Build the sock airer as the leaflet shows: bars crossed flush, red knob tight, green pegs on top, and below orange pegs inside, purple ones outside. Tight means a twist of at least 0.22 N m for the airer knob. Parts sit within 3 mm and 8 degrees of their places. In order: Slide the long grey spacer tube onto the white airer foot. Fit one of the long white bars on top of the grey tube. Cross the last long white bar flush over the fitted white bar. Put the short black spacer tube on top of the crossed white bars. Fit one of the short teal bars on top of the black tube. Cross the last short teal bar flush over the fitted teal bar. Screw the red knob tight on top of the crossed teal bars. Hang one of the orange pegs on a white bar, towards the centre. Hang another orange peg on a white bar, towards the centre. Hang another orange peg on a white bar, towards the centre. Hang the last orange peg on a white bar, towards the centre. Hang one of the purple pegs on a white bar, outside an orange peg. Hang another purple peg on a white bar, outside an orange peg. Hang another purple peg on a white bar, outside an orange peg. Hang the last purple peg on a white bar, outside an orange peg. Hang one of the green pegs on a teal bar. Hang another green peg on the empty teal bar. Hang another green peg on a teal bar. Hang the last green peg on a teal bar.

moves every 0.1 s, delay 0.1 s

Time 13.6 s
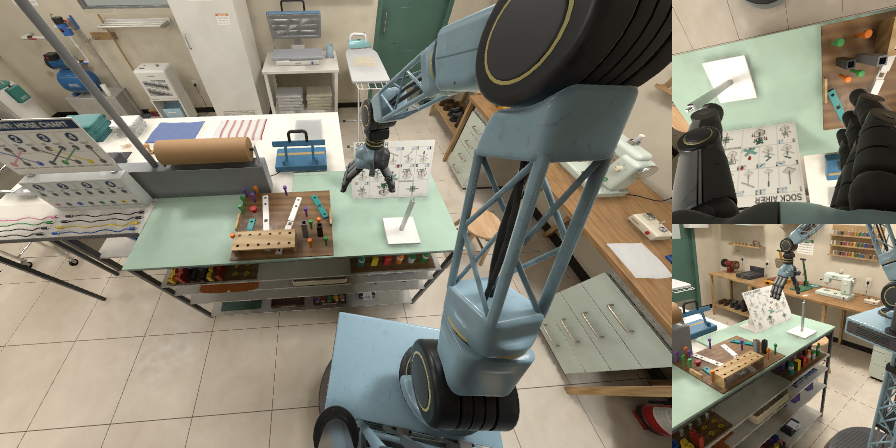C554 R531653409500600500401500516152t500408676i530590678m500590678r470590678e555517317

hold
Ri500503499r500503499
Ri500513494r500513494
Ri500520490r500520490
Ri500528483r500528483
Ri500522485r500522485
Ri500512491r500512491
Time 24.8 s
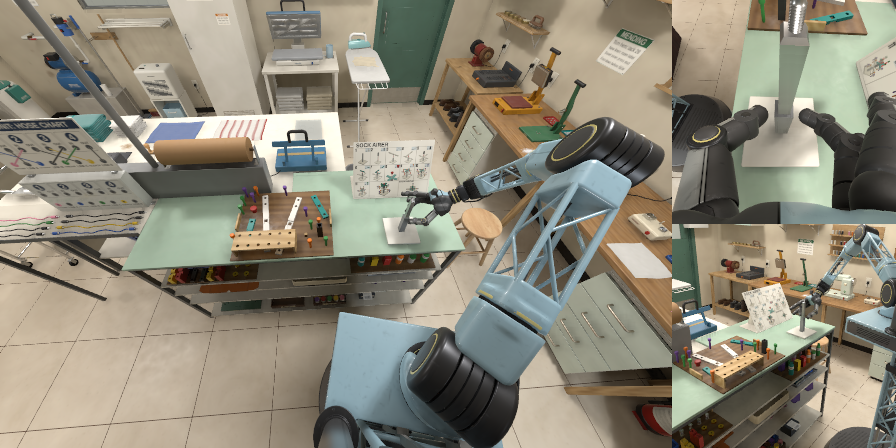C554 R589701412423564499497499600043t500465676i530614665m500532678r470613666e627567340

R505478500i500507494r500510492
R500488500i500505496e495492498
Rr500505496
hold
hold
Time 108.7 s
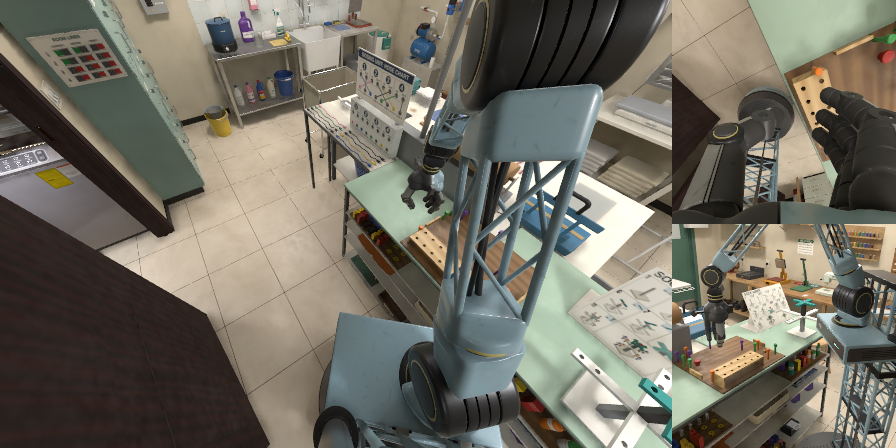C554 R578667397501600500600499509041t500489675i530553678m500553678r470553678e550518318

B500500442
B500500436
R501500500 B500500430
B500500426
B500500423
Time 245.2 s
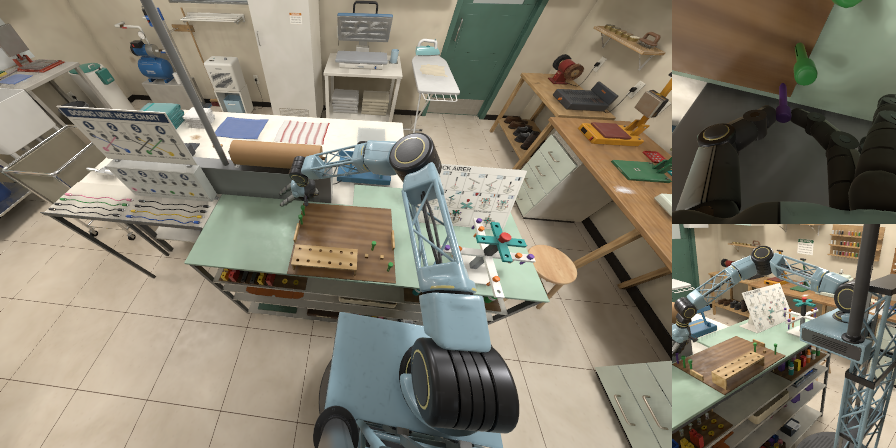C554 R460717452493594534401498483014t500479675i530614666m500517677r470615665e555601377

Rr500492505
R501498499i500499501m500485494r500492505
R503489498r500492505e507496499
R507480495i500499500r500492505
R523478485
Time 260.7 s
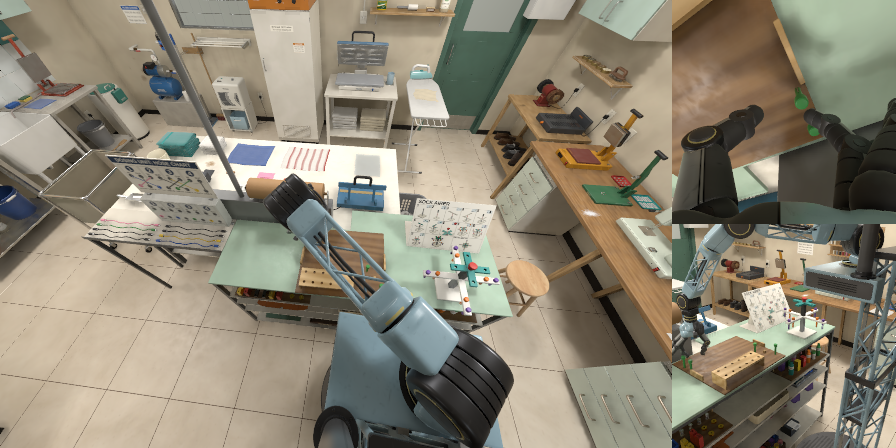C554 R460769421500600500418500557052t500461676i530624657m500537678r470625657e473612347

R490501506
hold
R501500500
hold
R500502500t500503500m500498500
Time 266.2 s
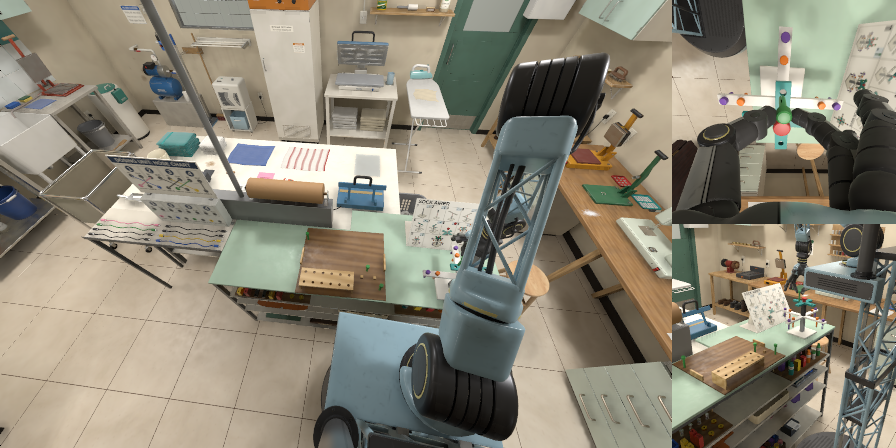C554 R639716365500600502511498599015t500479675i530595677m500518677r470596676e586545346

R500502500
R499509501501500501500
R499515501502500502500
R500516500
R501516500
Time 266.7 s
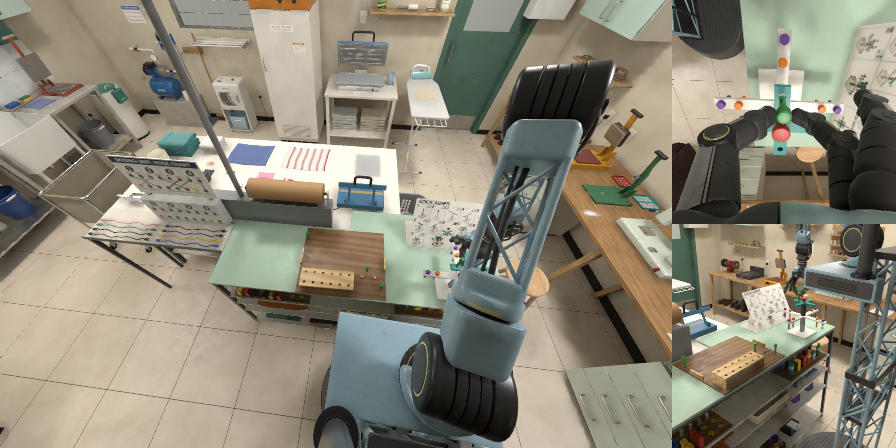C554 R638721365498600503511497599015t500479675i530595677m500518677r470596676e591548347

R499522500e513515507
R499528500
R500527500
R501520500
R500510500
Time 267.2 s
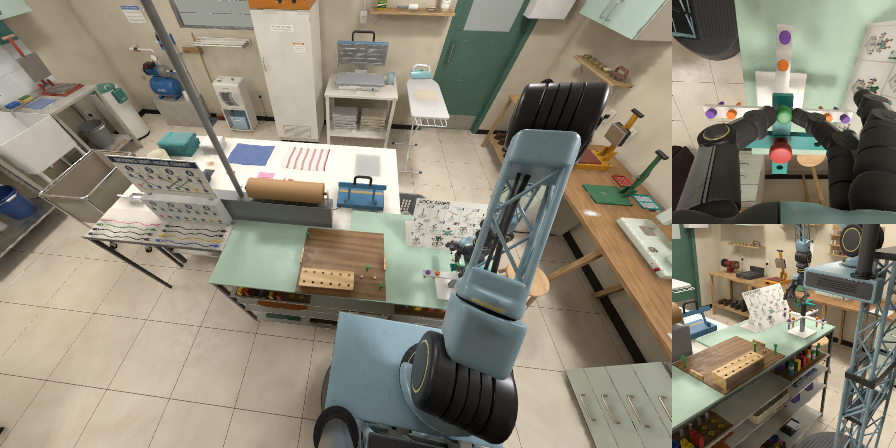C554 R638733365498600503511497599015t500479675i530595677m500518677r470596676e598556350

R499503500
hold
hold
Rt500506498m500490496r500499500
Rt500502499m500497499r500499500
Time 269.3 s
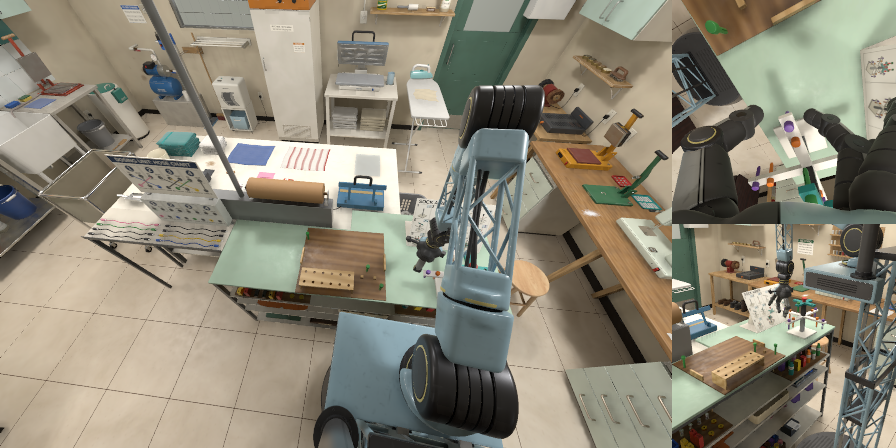C554 R594745374500600503557498582052t500461676i530624657m500536678r470624657e576563361

R465515507500510500500e489513509
R463517508500511500500e465517514
R454521511500514500500e450521516
R446525513500516500500e448525516
R444526512500517500500e451526513
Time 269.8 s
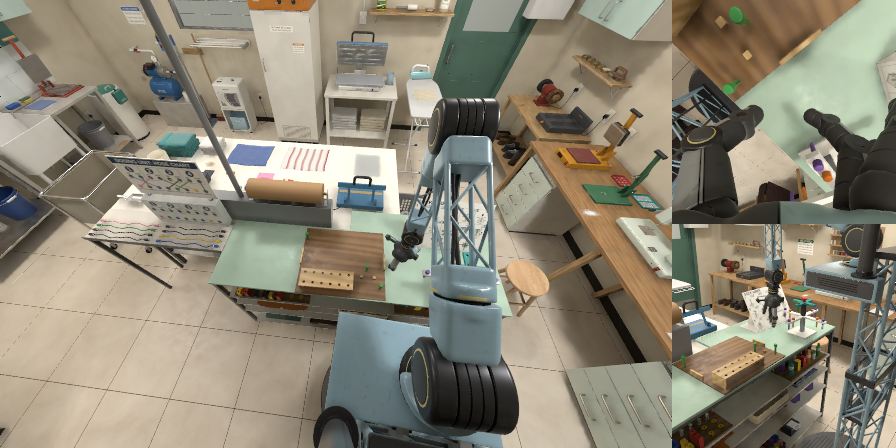C554 R572755379501600502574498567052t500461676i530625657m500537678r470624657e561572368

R447525511500517500500e454525511
R450524510500515500500e461524508
R457520510500512500500e470520506
R469515507500509500500
R482508504501506501500
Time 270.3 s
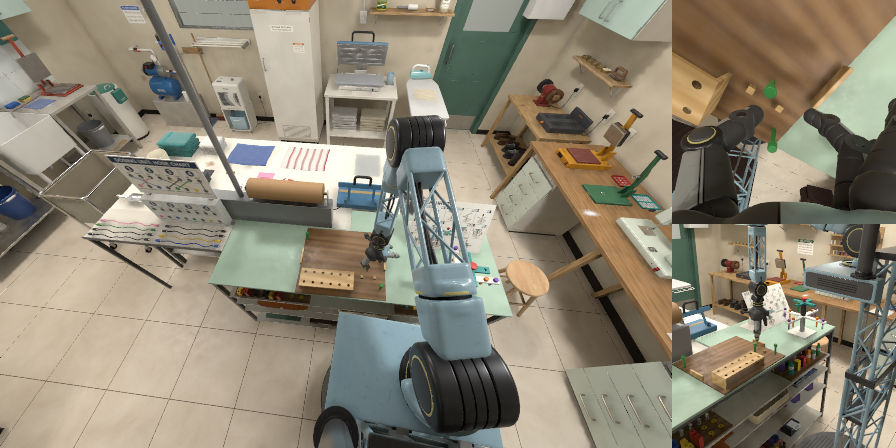C554 R548767384502600500590498544052t500461676i530625657m500537678r470624657e545584372

R493503501
hold
R500499500500500500500
hold
R500500500
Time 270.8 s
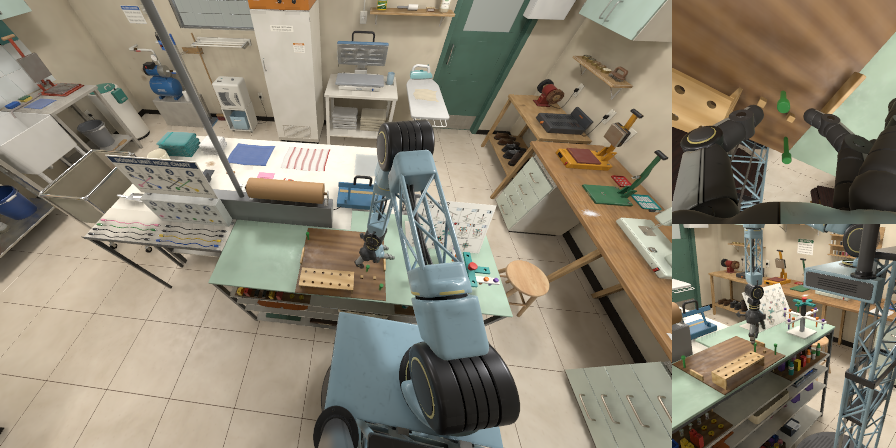C554 R544769385502600501591498541052t500461676i530625657m500537678r470624657e542585372

R500504500t500503500m500497500
R501512499500499500500t500507500m500493500
R502518499t500510500m500490500
R502519499t500512500m500489500
R502515499t500512500m500488500
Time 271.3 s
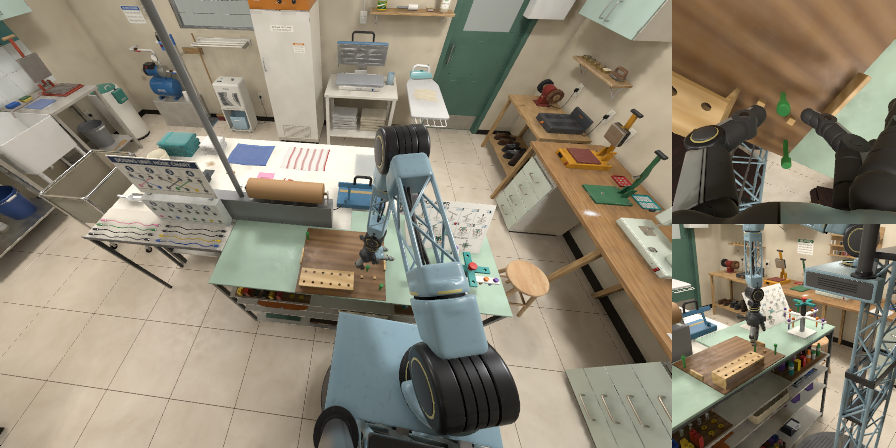C554 R544774384502600501591498542038t500468676i530625657m500529678r470624657e540591374

R501508499500499500500t500512500m500489500
Rt500503499i500499501m500495498r500499501
Rt500501500i500501500m500499500r500501500
Rt500502499i500500501m500496499
Rt500507498i500495504m500490497r500496503
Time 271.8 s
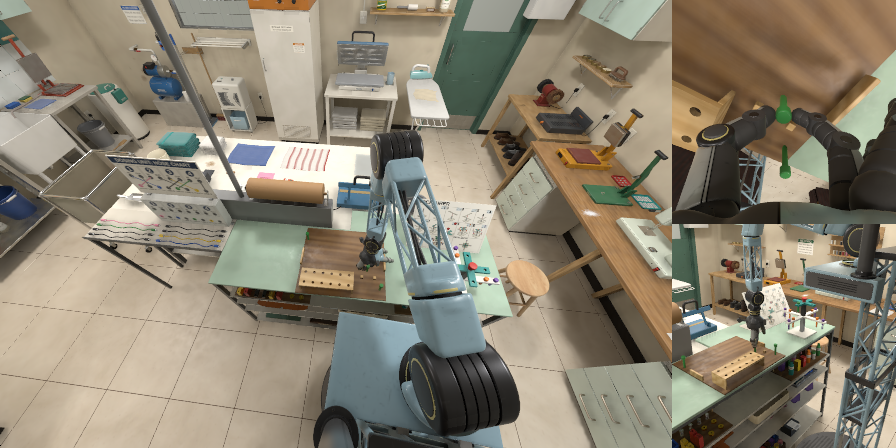C554 R544777384502600501591498542019t500477676i530625656m500520678r470625657e539593374

Rt500511496i500492507m500484494r500492507
Rt500511496i500492506m500484494r500490508
Ri500492506r500493506
R501495500500501500500t500510497i500492506r500494504
R503485500i500492505r500497502
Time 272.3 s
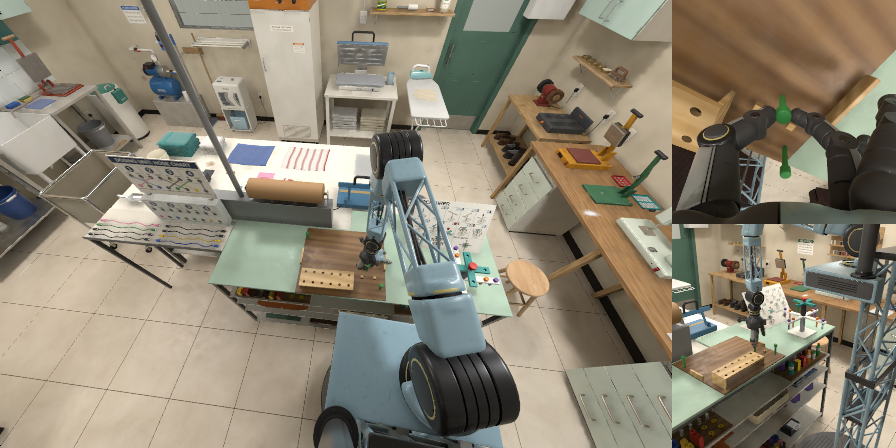C554 R544777384502600501591498542015t500479675i530615665m500517677r470612668e539592374

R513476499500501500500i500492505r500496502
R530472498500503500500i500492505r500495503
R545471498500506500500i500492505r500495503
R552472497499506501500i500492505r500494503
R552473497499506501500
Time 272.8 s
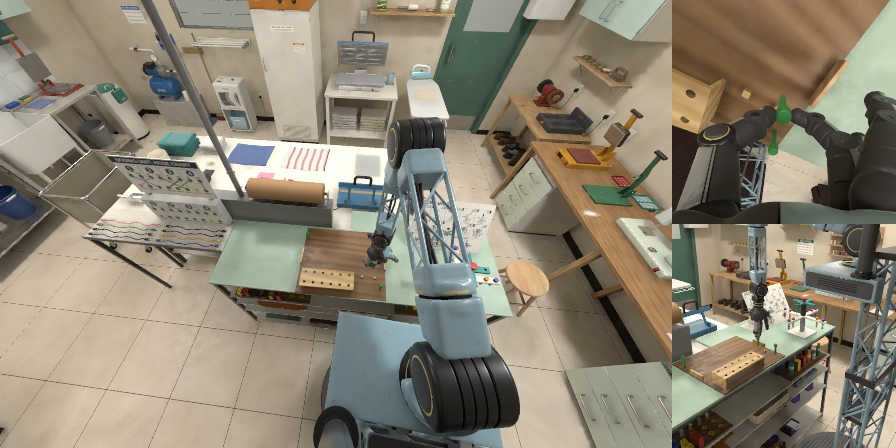C554 R558764384502600501593498537014t500479675i530603673m500517677r470605672e559579371

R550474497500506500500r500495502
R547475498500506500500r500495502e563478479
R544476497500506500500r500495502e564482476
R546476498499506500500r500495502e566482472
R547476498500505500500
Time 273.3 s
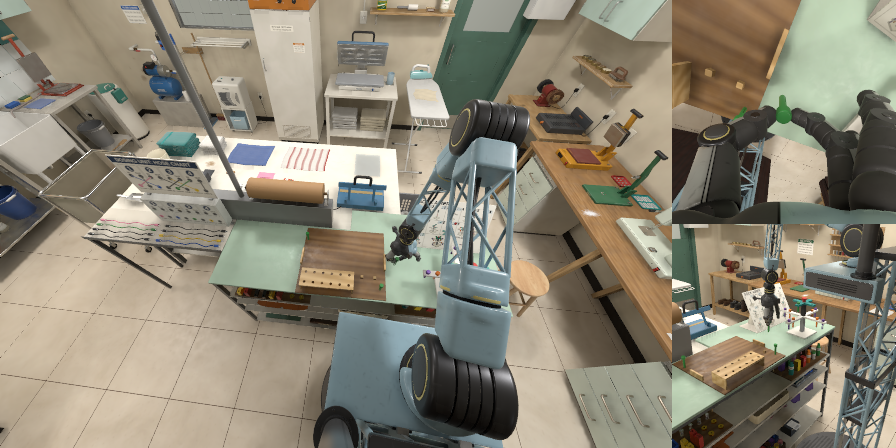C554 R583751382502600501596498527000t500484674i530598675m500508674r470597675e592567360

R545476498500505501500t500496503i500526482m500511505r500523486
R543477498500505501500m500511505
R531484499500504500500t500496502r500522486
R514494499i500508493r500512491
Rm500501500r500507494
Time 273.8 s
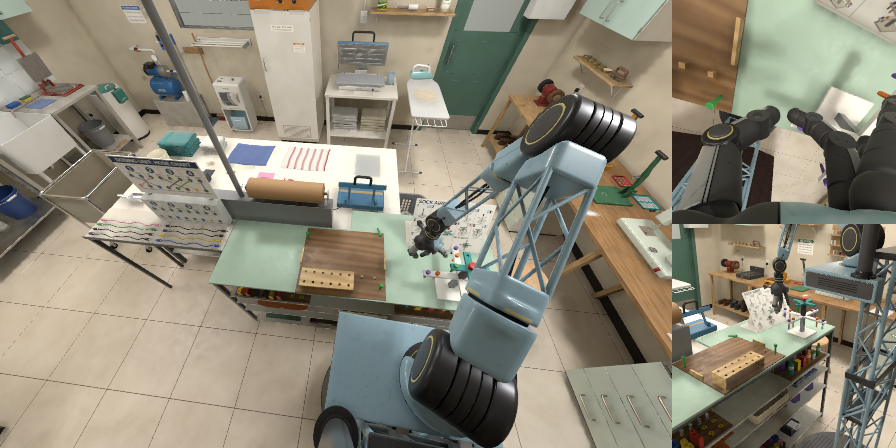C554 R602741382502600501598498519010t500482676i530623659m500516678r470619662e611562347

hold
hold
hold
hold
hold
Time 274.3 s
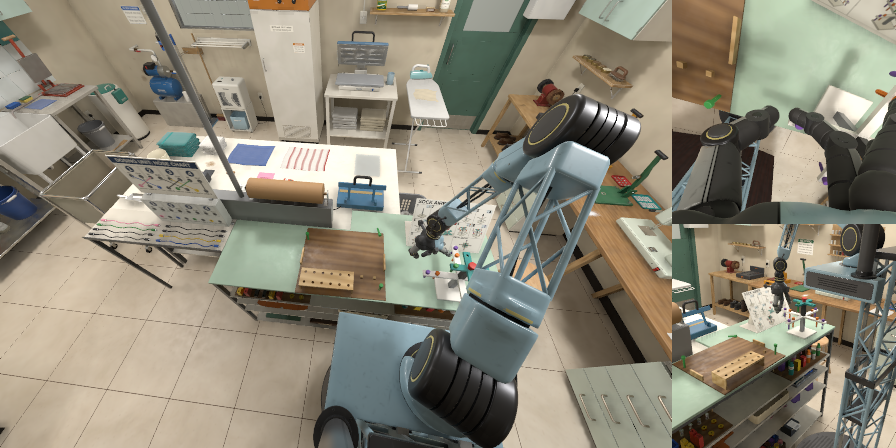C554 R602741382502600501598498519011t500482676i530625657m500516678r470624657e612562347

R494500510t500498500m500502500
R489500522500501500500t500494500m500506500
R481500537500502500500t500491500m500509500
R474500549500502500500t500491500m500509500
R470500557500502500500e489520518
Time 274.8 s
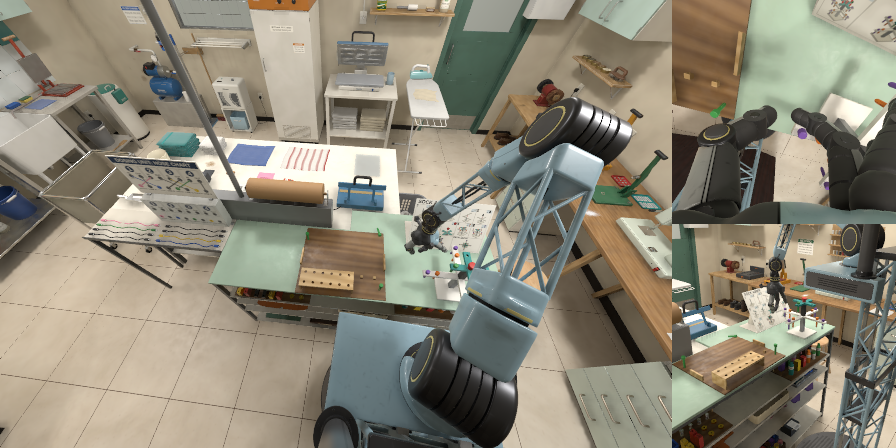C554 R597741393502600501599498517023t500476676i530625657m500523678r470624657e612567350

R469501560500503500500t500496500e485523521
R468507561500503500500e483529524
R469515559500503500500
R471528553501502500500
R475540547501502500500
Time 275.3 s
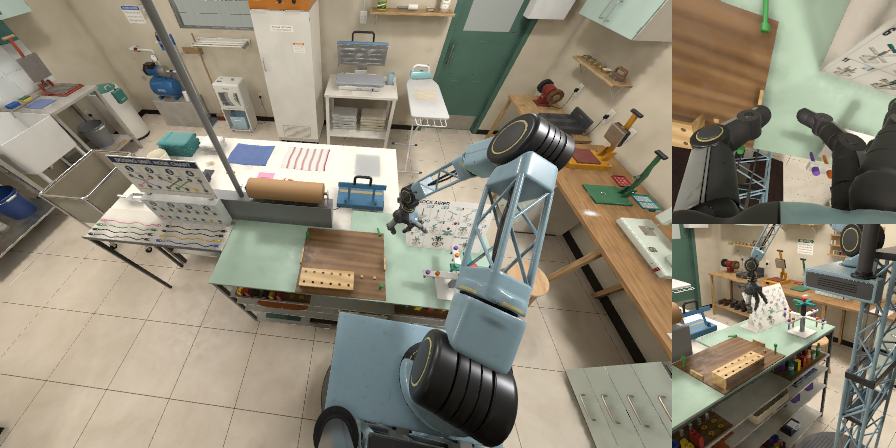C554 R581745423502600499599499512033t500471676i530625657m500527678r470624657e604585363

R480552538e479558526
R484559531502501500500e479562523
R487559524502501500500e480559518
R490554519
R493541515502501499500
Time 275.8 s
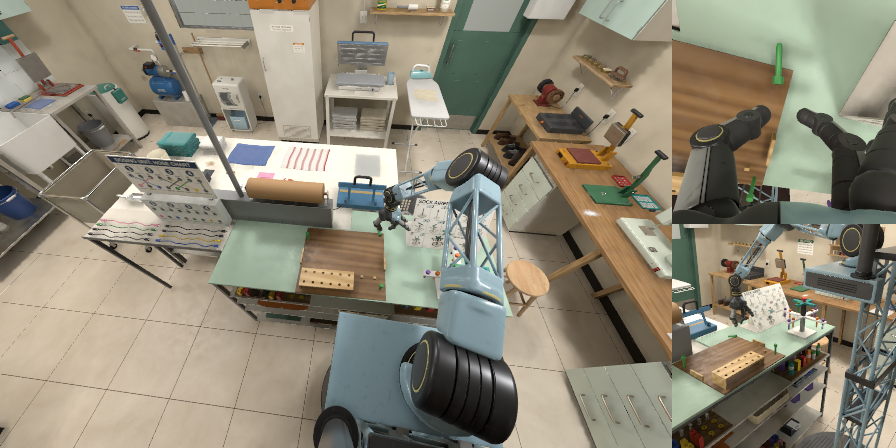C554 R571772441501600498599499510033t500471676i530625657m500527678r470624657e595617373

R496529509
R499513505
R500504501
hold
hold
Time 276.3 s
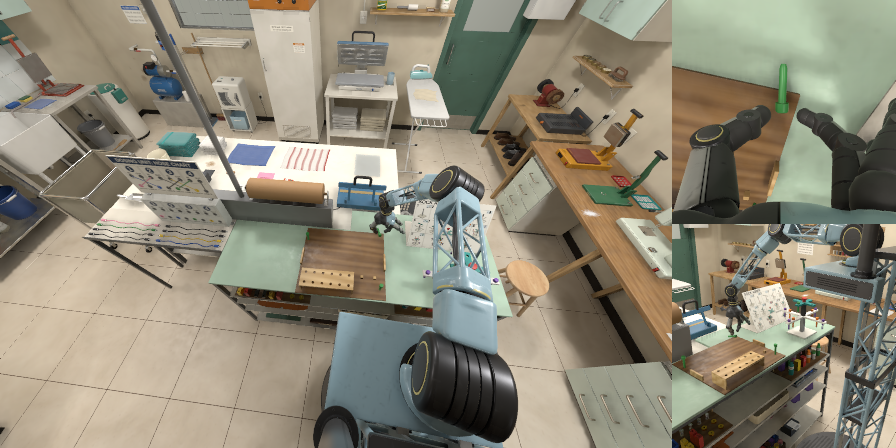C554 R569783445502600500600498509033t500471676i530625657m500527678r470624657e592625375

R500508499
R500515497
R500518496
R500514498
R500509498
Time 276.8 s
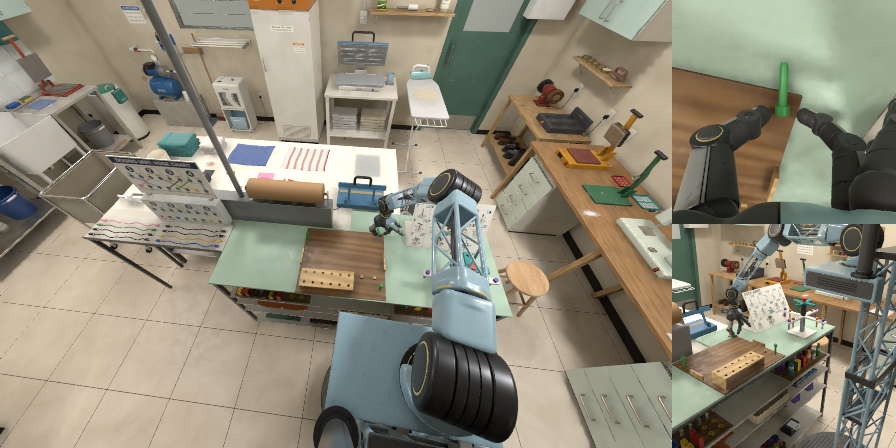C554 R569788443502600500600498509033t500471676i530625657m500527678r470624657e592630374

hold
hold
hold
R500501500
hold
R500500500
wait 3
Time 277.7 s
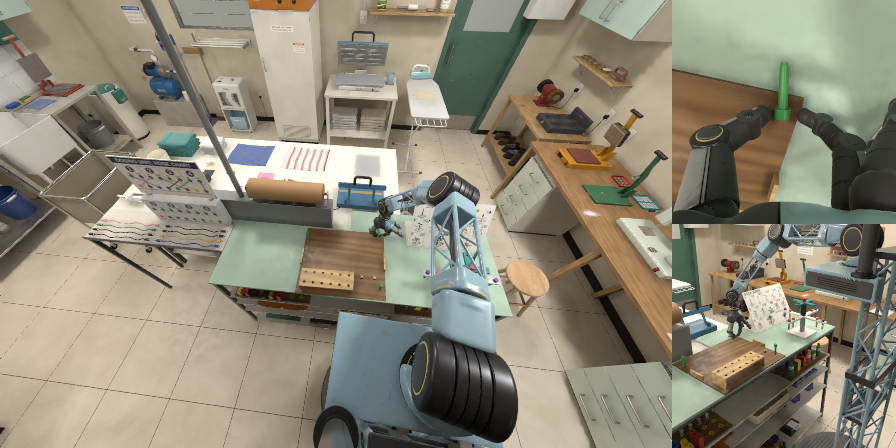C554 R569790443502600500600498509033t500471676i530625657m500527678r470624657e592631375

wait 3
R501500500500499500500t500502500m500497500
R501499500t500506500m500494500
Rt500509500m500491500
Rt500504500m500497500
Rt500503499i500498502m500494498r500498502
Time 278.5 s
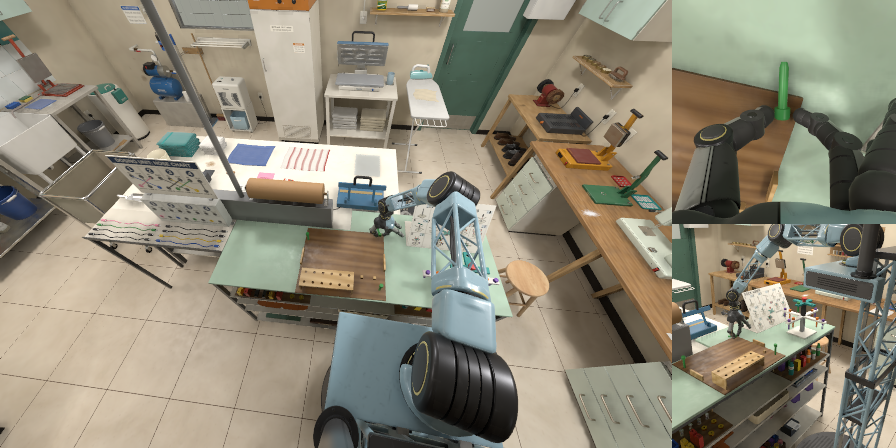C554 R569790443502600500599498510019t500477676i530625657m500520678r470624657e592631374

Rt500501500i500499500m500499500r500501500
R500500500t500504500i500500499m500496500
Rt500501500i500501499m500498500r500499500
R499499500t500505498i500497503m500492497r500497503
R500493500t500508497i500495505m500486494r500494505
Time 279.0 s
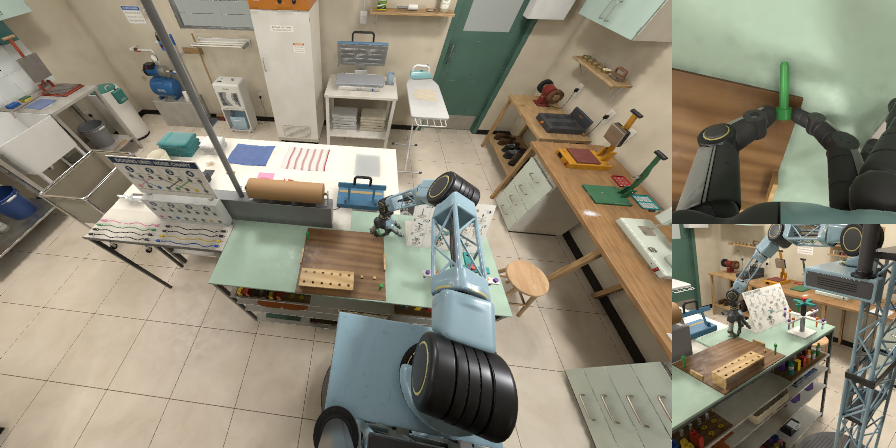C554 R569790443502600500599498510016t500478676i530624657m500519678r470621660e592631375

R500487500t500509497i500493506m500485494r500493506
R500484500t500510497i500492506r500492506
R500487499i500492506r500493505
R501492500i500492506m500486495
Ri500492505r500494504
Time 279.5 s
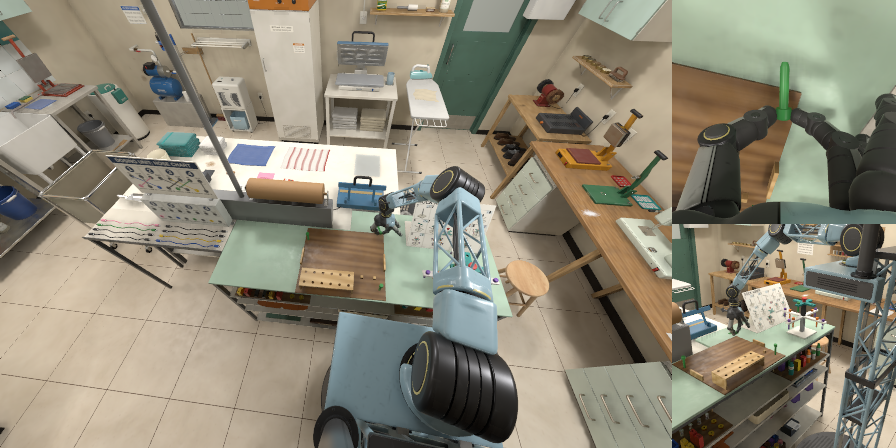C554 R569783443502600500599498510014t500480675i530613666m500517677r470611668e593625374

Ri500492505
Rt500509497i500492505r500496503
R500499498i500492505m500485494
R503495491502502500500i500492504
R507490482503503500500r500502499
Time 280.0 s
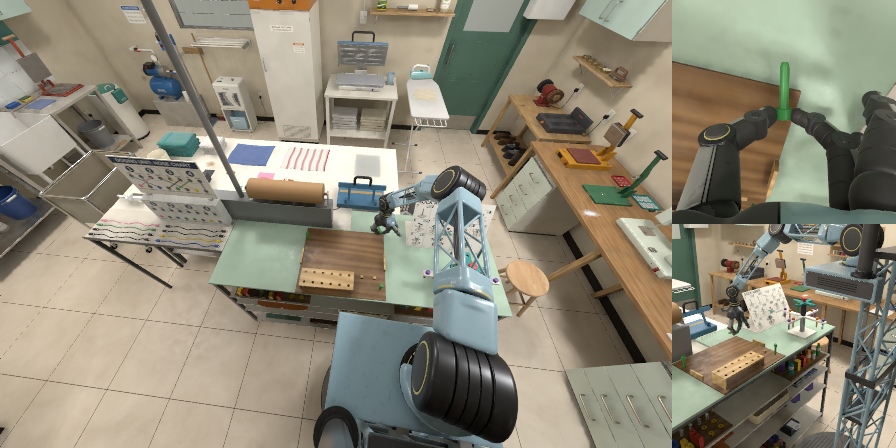C554 R570783441502600501600498509014t500480675i530600674m500518677r470606672e593623374

R512483469504505500500
R516481458505507501500i500496501e497449496
R520488453506508500500e485452498
R523498452506508500500e471464502
R527511453505507500500e464483506
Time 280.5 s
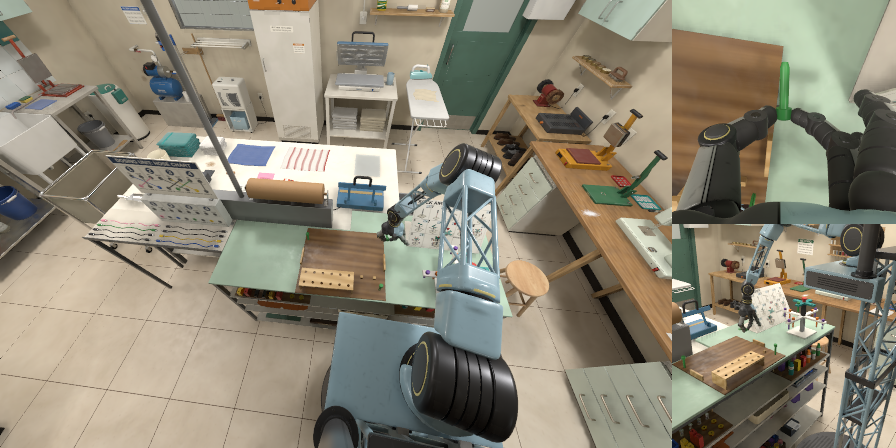C554 R578777422502599511600498497014t500480675i530594676m500518677r470607671e588601373

R533520455503505500500
R534526457502503500500
R532524462501502499500e473521509
R524518471
R517513480500501499500
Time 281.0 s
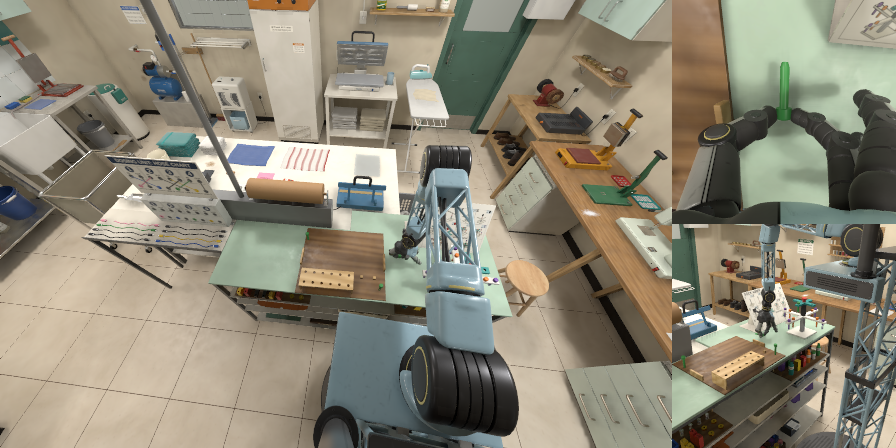C554 R595788401502599515600499491014t500480675i530594676m500518677r470607671e575606377

R510508488
hold
hold
hold
R500500500
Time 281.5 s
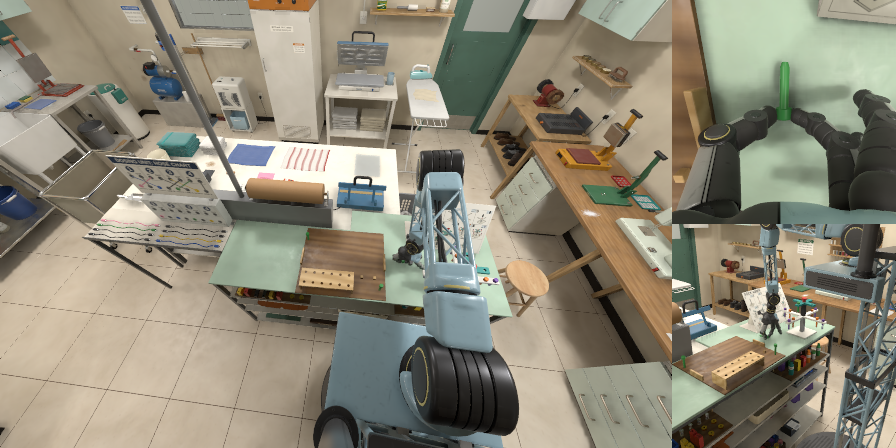C554 R597790398503599515600499491014t500480675i530594676m500518677r470607671e574609377

R500502500
R500504500
R500504500
R500504500
R500505500
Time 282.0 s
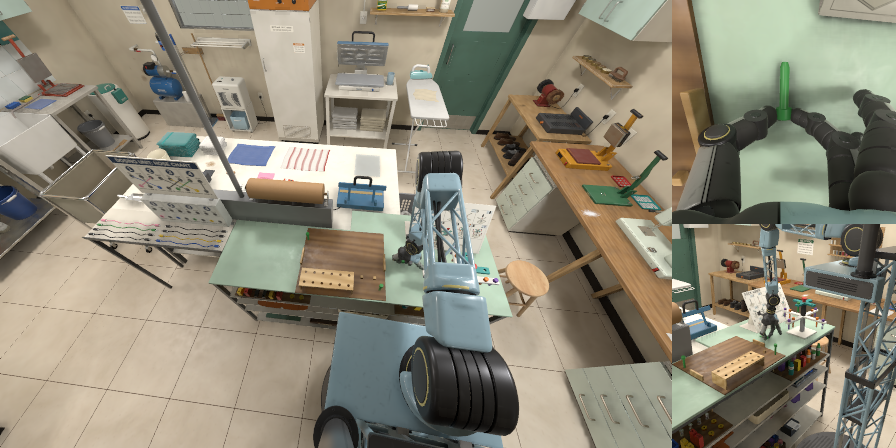C554 R597792398503599515600498491014t500480675i530594676m500518677r470607671e573610378

R500505499
R500500500
hold
hold
hold
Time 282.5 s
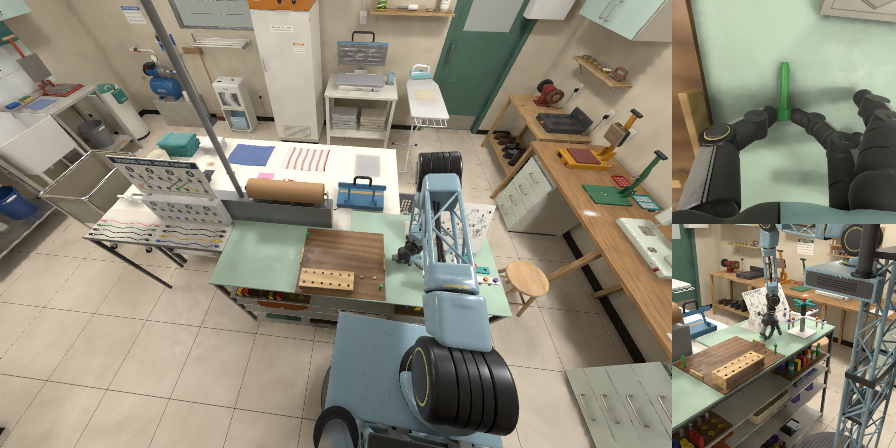C554 R597792398503599515600499491014t500480675i530594676m500518677r470607671e573610378

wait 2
Rt500506498m500489496r500501499
Rt500502499m500496499r500501500
Rt500499500m500501500
Rr500501499
Rt500499500
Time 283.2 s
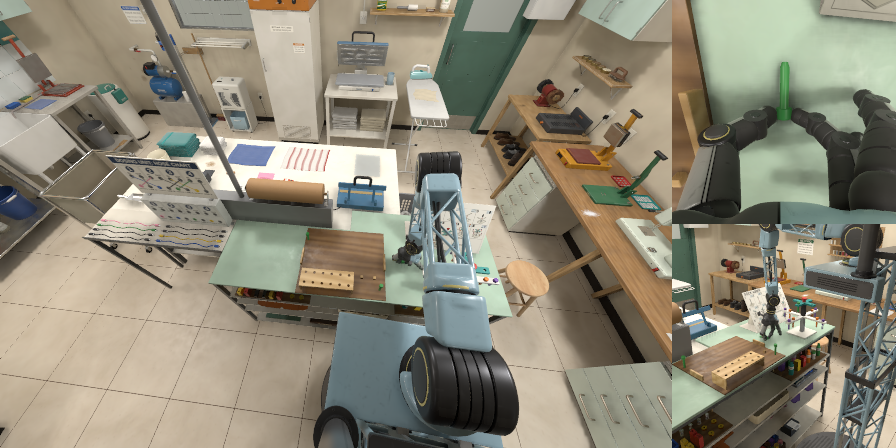C554 R597792399503599515600498491017t500479675i530594676m500520678r470606671e573611378

R500499500t500498500m500500499r500499501
R500491500t500496500i500504498m500503499r500501500
R499480498500499500500t500492500i500512494m500508500r500508495
R493470491499494500500t500489500i500516491m500511500r500512491
R485466482498488499500t500488501i500521488m500512501r500510493
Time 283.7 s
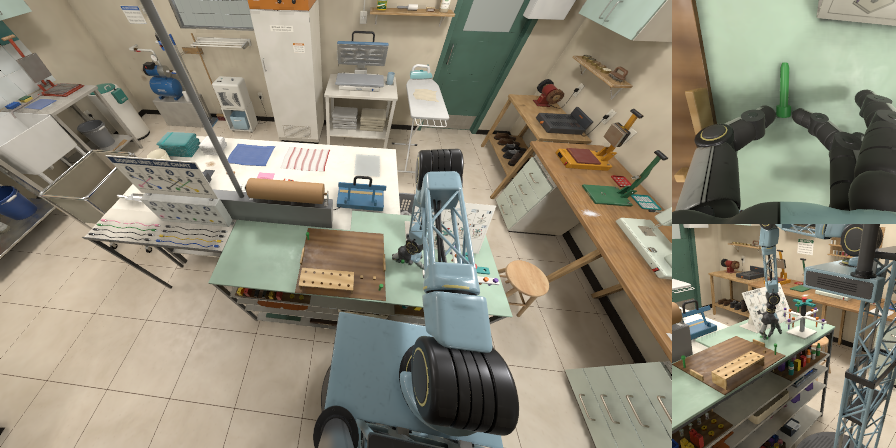C554 R596787398503599515600498492027t500474675i530601673m500524677r470609670e572603377

R474467472496481499500t500489501i500514491m500510501r500506495e468467496
R466471464495475498500i500511492r500505496e459471496
R463476459494472498500i500507494m500504500r500508493e451477495
R462481457494472498500t500498500i500507495r500508493e444484494
R460487457494474499500
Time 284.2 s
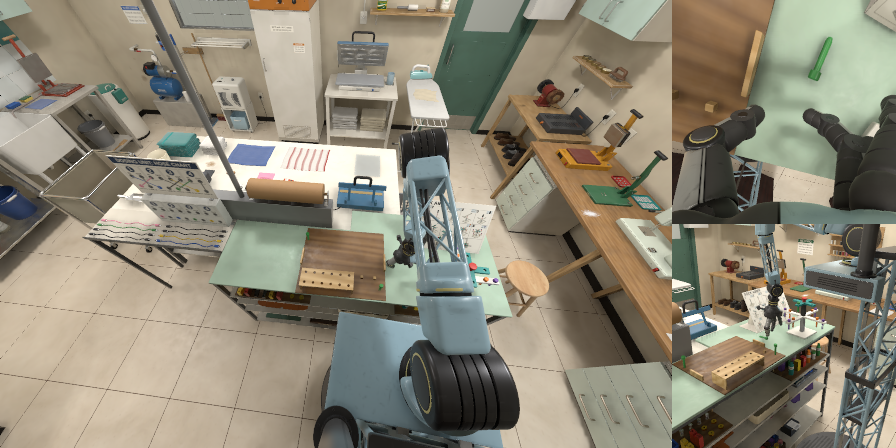C554 R581771381501600509595496531051t500462676i530622659m500536678r470621661e547590374

R460493457495478499500
R463499461496483499500
R467503465497487499500i500502498
R475504474498491499500
R483503482498494500500
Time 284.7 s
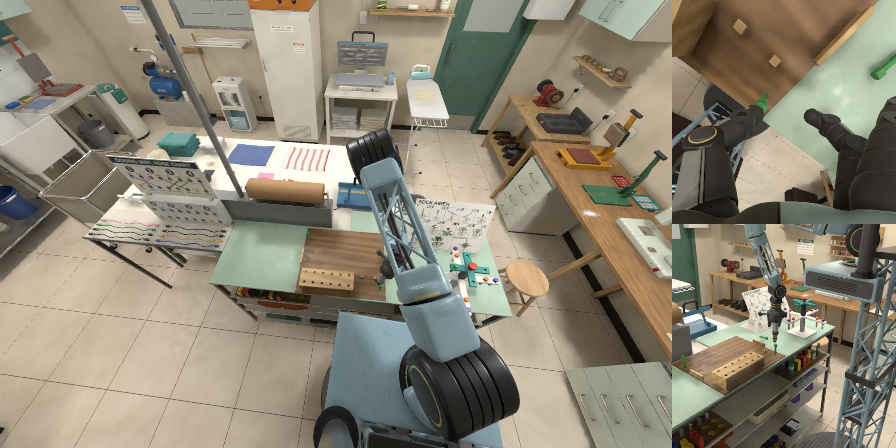C554 R563769361501600502579498561052t500461676i530623659m500537678r470624657e517594369

R492501490499497500500
hold
hold
hold
R500509501499500500500t500504499i500502498m500497500e506507504
